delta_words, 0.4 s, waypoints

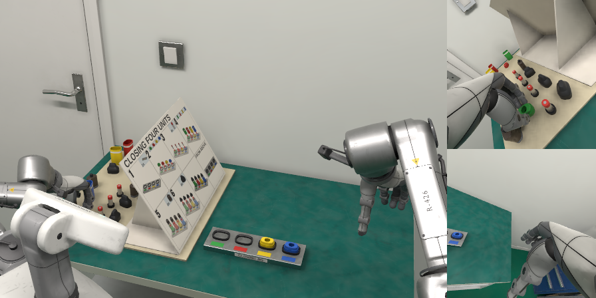R 307 641 842, 0 100 0, 68 0 73, 104, tips 9 -10 133, 25 112 135, 7 113 135, -11 113 131. L -414 920 1213, 2 100 4, -50 5 -87, 19, tips 16 -32 134, 25 -68 135, 7 -68 135, -11 -43 70. Base. Camera 959, 0 50 86, 100 0 0

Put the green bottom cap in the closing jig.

R near 1 tipaway 0t500500500 L right 20 up 60 away 50 tipnear 1 close 15t500490498i500505499m500505498r500500496 B500500500
